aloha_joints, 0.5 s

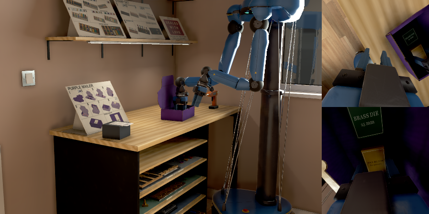R joints -12 11 80 0 -91 -46, 493 -131 22, -1 0 -100, 84 -53 -1, 54. L joints -29 -5 114 -13 -93 38, 433 78 119, 33 7 -94, 21 -98 0, 36. Torso joints 845. Base. Camera 970 2402 493, -13 -98 -16, -99 13 1
[-0.507, -0.091, 1.984, -0.230, -1.624, 0.672, 0.38, -0.203, 0.185, 1.396, -0.001, -1.588, -0.803, 0.58, 0.845, 0.000, 0.000, 0.000]

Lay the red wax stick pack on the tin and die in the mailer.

[-0.509, -0.092, 1.985, -0.230, -1.624, 0.673, 0.38, -0.202, 0.185, 1.380, 0.000, -1.570, -0.804, 0.74, 0.845, 0.000, 0.000, 0.000]
